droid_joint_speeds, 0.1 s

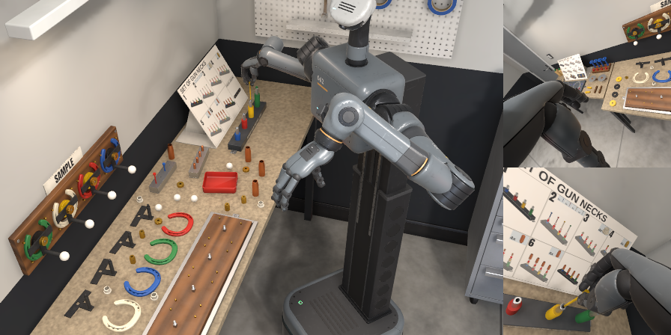R joints -45 12 58 120 34 -65 17, 80 -686 1069, 1 -3 -100, 42 -91 3, 2, tips 17 39 124, 24 58 125, 6 56 125, -14 42 56. L joints 14 85 27 123 86 -96 34, 472 380 1431, 0 0 -100, -100 0 0, 96, tips 17 13 122, 29 -106 123, 6 -107 125, -18 -107 121. Torso joints 857. Base. Camera 1005 1250 2318, -33 -71 -63, -89 45 -3

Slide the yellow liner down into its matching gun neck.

[0.00, -0.01, -0.04, -0.03, -0.03, 0.04, -0.04, 1.00, 0.000, 0.000, 0.000, 0.000, 0.000, 0.000, 0.000, 0.000, 0.000, 0.000, 0.000, 0.000, 0.00, 0.01, -0.01, 0.00, 0.00, 0.00, 0.00, 0.00, 0.000, 0.000, 0.000, 0.000, 0.000, 0.000, 0.000, 0.000, 0.000, 0.000, 0.000, 0.000, 0.000, 0.000, 0.000, 0.00]
